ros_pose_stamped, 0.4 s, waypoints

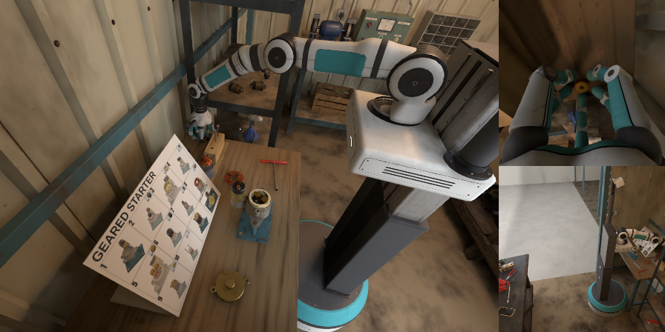R 739 -161 795, 0 0 -100, 41 -91 0, 36, tips 0 -26 146, 25 -8 147, 15 21 147, -15 21 147, -25 -8 147. Camera 325 665 1498, 14 -70 -70, -96 -27 8
pose: {position: {x: 0.7386, y: -0.1610, z: 0.7953}, orientation: {x: -0.978, y: -0.207, z: 0.001, w: 0.001}}
gripper: {position: 0.0361}
thumb: {thumb_x: 0.0000, thumb_y: -0.0258, thumb_z: 0.1462}
index: {index_x: 0.0248, index_y: -0.0081, index_z: 0.1465}
middle: {middle_x: 0.0154, middle_y: 0.0211, middle_z: 0.1469}
ring: {ring_x: -0.0153, ring_y: 0.0212, ring_z: 0.1470}
little: {little_x: -0.0246, little_y: -0.0081, little_z: 0.1466}

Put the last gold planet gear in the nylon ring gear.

pose: {position: {x: 0.7387, y: -0.1611, z: 0.7952}, orientation: {x: -0.978, y: -0.207, z: 0.001, w: 0.001}}
gripper: {position: 0.0251}
thumb: {thumb_x: 0.0000, thumb_y: -0.0218, thumb_z: 0.1462}
index: {index_x: 0.0198, index_y: -0.0061, index_z: 0.1465}
middle: {middle_x: 0.0122, middle_y: 0.0165, middle_z: 0.1464}
ring: {ring_x: -0.0121, ring_y: 0.0161, ring_z: 0.1464}
little: {little_x: -0.0196, little_y: -0.0061, little_z: 0.1466}
